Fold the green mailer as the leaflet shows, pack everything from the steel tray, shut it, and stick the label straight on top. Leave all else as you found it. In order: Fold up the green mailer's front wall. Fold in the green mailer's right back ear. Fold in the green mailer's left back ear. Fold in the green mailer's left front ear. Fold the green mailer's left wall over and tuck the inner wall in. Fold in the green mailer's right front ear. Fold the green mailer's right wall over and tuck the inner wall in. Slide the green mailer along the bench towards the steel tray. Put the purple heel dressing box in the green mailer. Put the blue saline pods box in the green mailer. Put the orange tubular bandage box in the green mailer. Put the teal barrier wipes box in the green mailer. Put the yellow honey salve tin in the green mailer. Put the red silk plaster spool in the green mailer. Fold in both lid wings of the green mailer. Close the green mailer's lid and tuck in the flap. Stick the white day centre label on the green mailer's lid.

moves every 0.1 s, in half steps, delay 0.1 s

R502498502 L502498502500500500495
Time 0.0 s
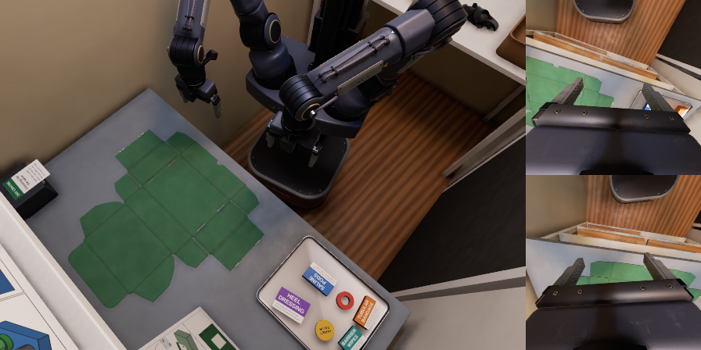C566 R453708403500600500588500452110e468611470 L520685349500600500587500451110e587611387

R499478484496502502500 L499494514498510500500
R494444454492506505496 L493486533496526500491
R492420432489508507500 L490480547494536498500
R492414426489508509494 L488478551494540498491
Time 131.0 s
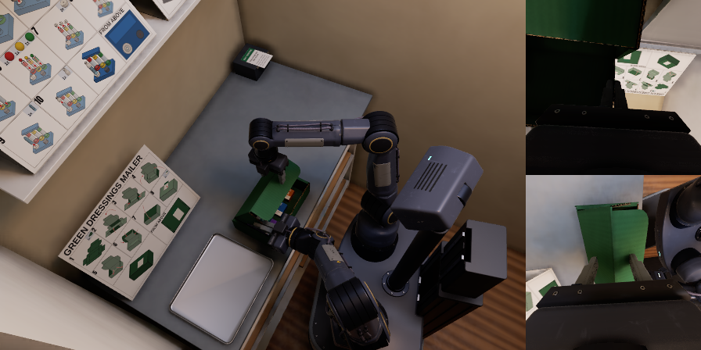C559 R488790417507600496587492451057e561733417 L472806386416527547452502412002e534733307

R502520500498500498500
R502512502498500498500e493500493 L502498500500500500516
hold
hold
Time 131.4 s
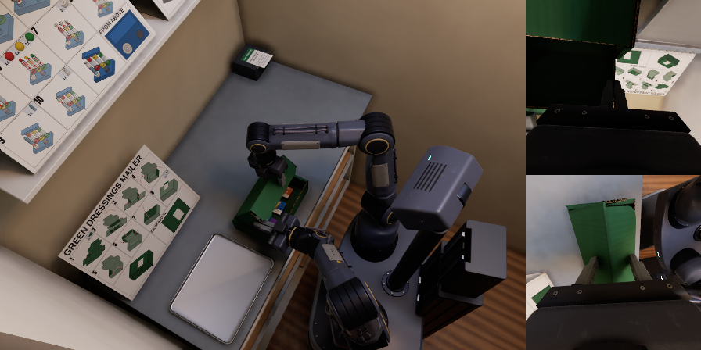C559 R488794416511599494587488451058e560734416 L472806386416528546452501412002e534733307

hold
hold
hold
L507496495
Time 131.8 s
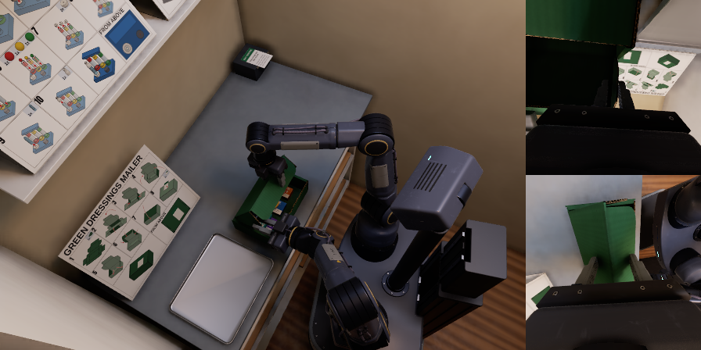C559 R488794416511599494586488451058e559734416 L472806386416528546452501412018e534733307

L518494489
L518494489
L509496495
hold
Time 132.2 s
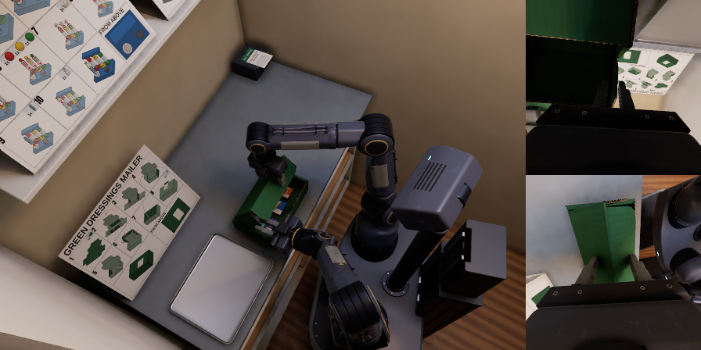C559 R488794416511599494586488451058e559734416 L475805385416527546452501412018e535732304

R502498500
L502498498
hold
hold
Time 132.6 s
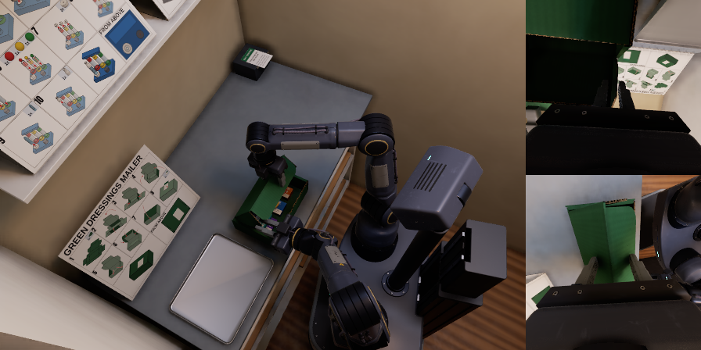C559 R488794416511599494586488451058e560734416 L475805385416528546452501412018e535732304

hold
R500504502 L522494488
R500508502502500502492 L539486472498502500503
R500510502506500511500 L534472455490502488500
R502512500510500522490 L512462443482500475500
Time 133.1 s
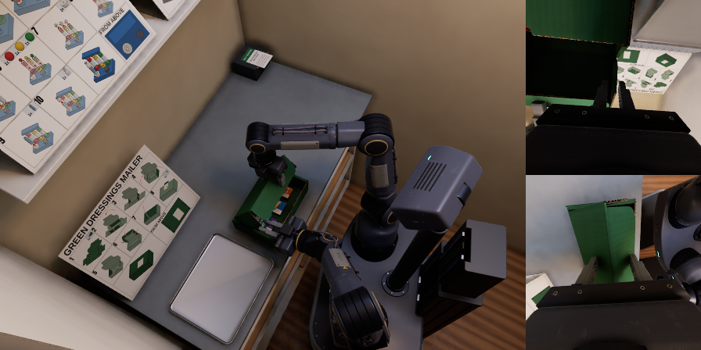C559 R488795416510599494587488451058e560734416 L479803382416528547451501413018e537732300

R506518499519500534500 L496456440481500466500
R509524497524500541500 L487456445480500462500
R513526496525500543500 L483454444478500460500
R515528494523500542500 L481454442476500459500
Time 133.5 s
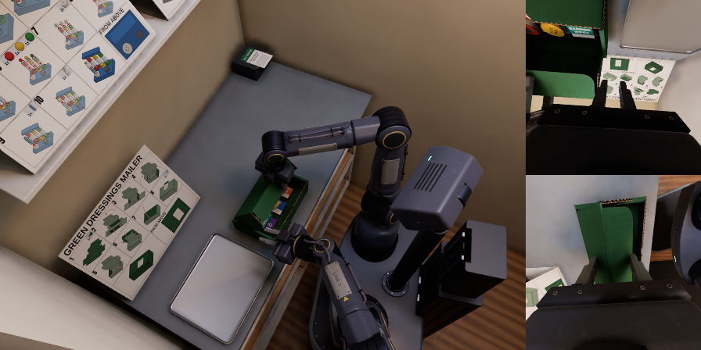C559 R488798416489599506587512451058e572733422 L479795370424551542452500412021e543736276

R513524494519500534500 L488464453481502466500
R509512495509500518490 L495484479
R502504498503500505490 L501498494497502495500
L502500498498500500500
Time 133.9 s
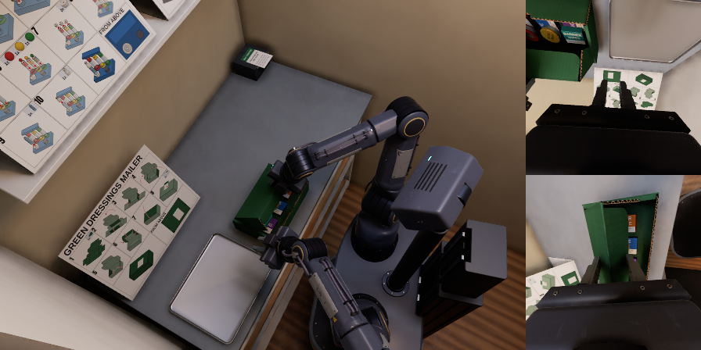C559 R490802415468593518581537455046e582736431 L476788362438570535451501413021e546738271

hold
hold
hold
L500500500
hold
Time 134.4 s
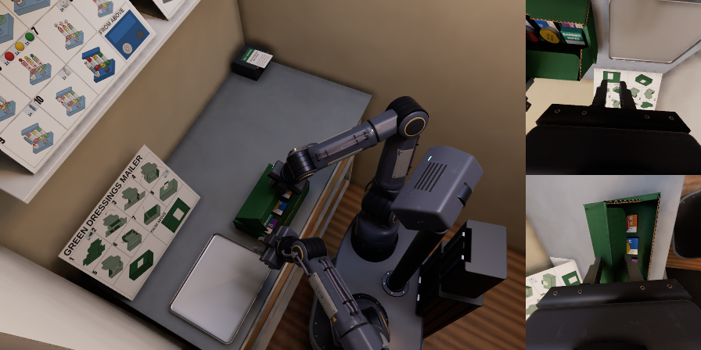C559 R490802415467592519581538455040e583736431 L476788362438571535451500413021e545738271

R502498500500500500500
L502498498
hold
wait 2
R502500498 L502500500
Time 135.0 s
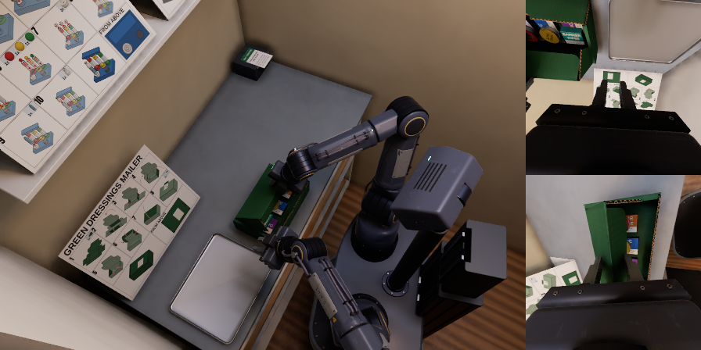C559 R490802415467592519581539455040e583736431 L476788361438571535451500413021e546738271

R502500498498500498500 L502500502
hold
hold
hold
R509514495509500516503
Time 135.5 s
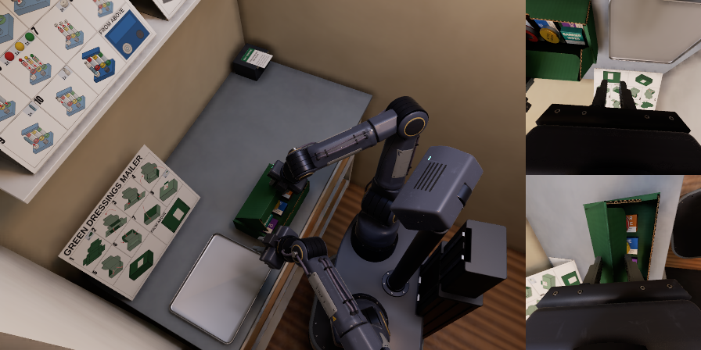C559 R490802415467593518581537455040e582736430 L476788362438571535451500413021e545738271

R514526492519500534500
R518536491524500541500
R516538491522500538500
R514540490520500536500
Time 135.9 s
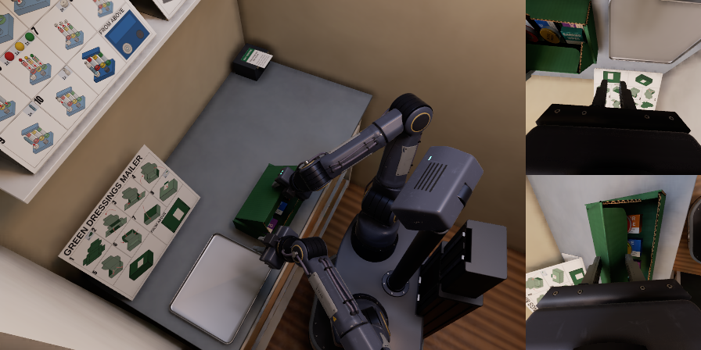C559 R493806414451583528572556459044e587739435 L476788362438571535451500413021e545738271

R512536492515500529497
R511524494502500502500
R511508496483500469540
R513498494467500442500
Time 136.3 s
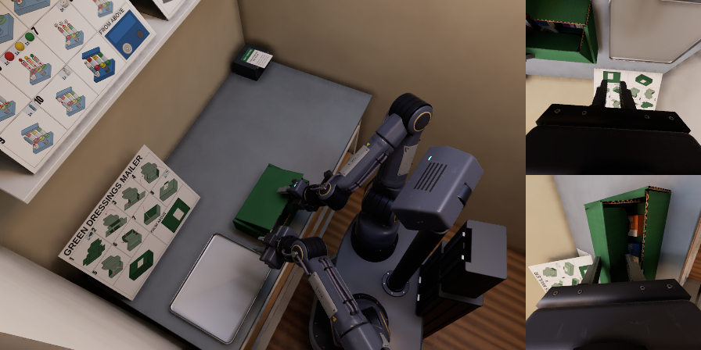C559 R495813412438570536561572466044e587739435 L476788362438571535451500413021e545738271

R518496491461500432500
R525498484467500446500
R528504480478500464500
R525514484487500480500
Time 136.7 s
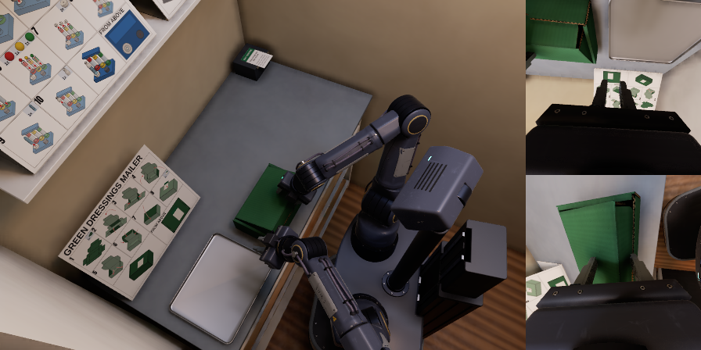C559 R498813411472594516582533453068e584737432 L476788362438571535451500413021e545738271

R516524491492500486500
R511530496494500489500
R509532497495500491500
R506532499
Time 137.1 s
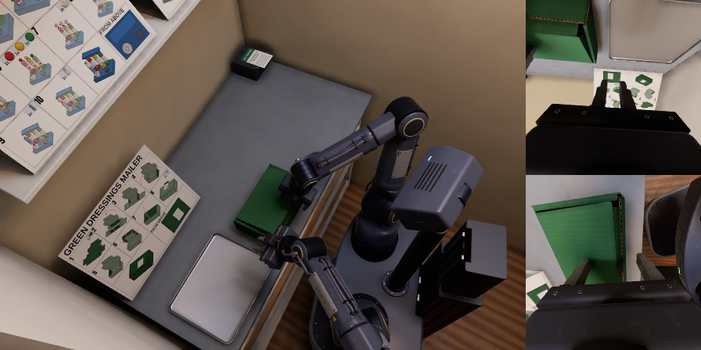C559 R502816408482598510585521452084e582736430 L476788362438571535451500413021e545738271

R504530499498500498500
R502518500
R502504500
R502486500
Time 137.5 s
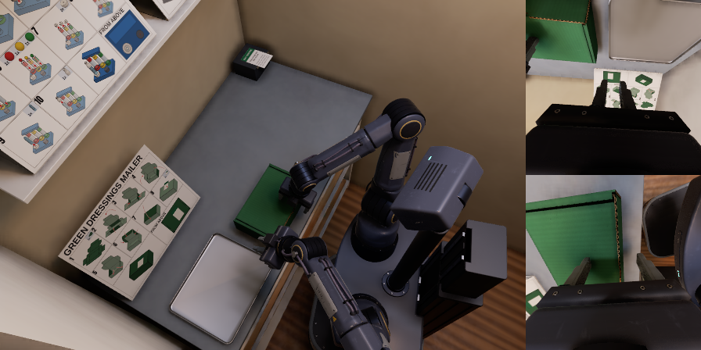C559 R502822408484598509586518452084e580735428 L476788362438570535451500413021e545738271

R502462500
R500430498499500496500
R502416498497500493500
R502440498
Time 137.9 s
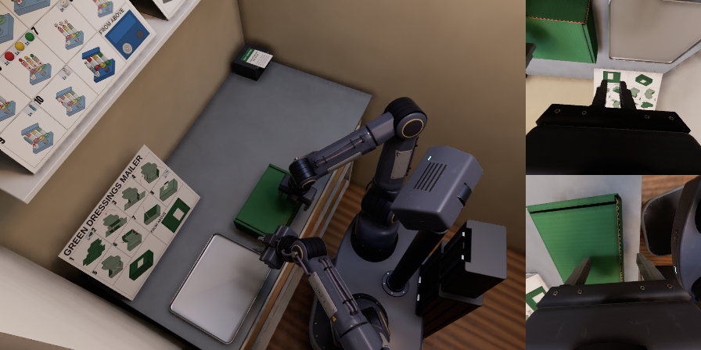C559 R502814408486599508586516452084e582736430 L476788362438571535451500413021e545738271

R502476500498500498500
hold
R500500500
R504498501500504502500 L496500499496500501500
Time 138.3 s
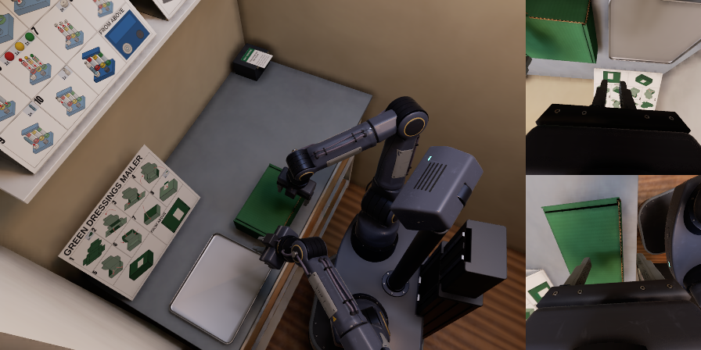C559 R503807408488599507586514451084e582736430 L476788362438571535451500413021e545738271

R528496505492522511500 L464504498476502508500
R553492511486544520500e570542575 L429508498454502519504
R564490515484554524500 L411508499443504523500
R564492515482556523500 L407506496441504524507
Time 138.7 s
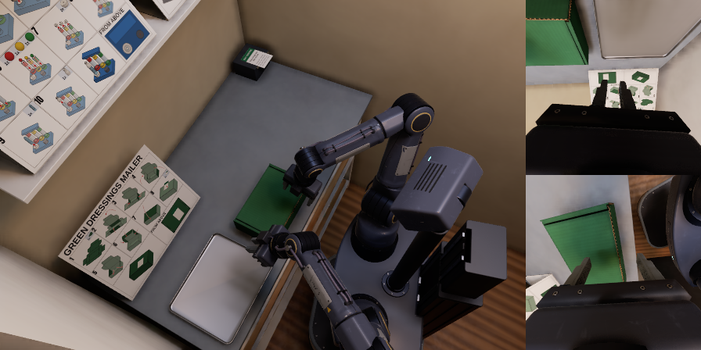C559 R508806409482598504576517438084e590740438 L468789361434571524450483415021e542735279

R566492515482556523500 L406506494441504524500
R566490515482556523500 L407504496441502524503
R567488513484556524500 L407502496443502525500
R566490515484556524500 L409502499443504527500
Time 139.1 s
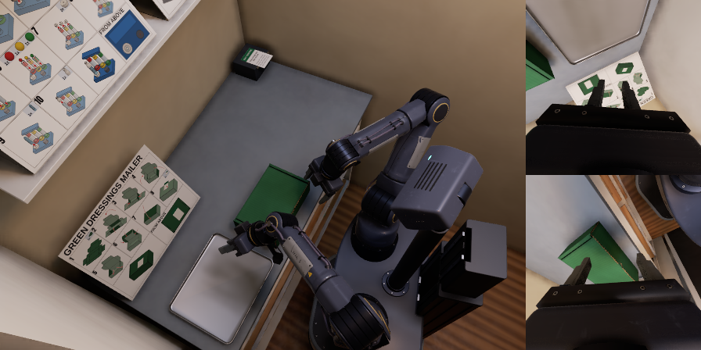C559 R521804413466594502542517411084e608755452 L449791361423564496455441433031e534733299

R568490516482556523500e581582514 L407502498441504526500
R566490517482556523500 L409500499441504524505
R566488517482556523500 L407498500441504524500
R562490515484552522500 L415498500445504523500
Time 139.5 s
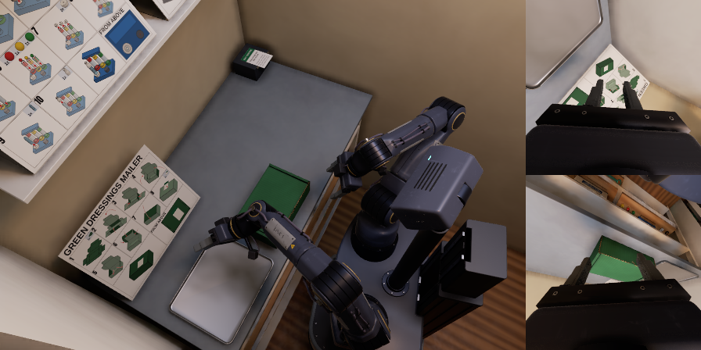C559 R535802417451587508500509400084e625772455 L429791361413544475466413465036e525736319

R543492509489534514500 L445498501465502516500
L482498499486502508500
R503498496
hold
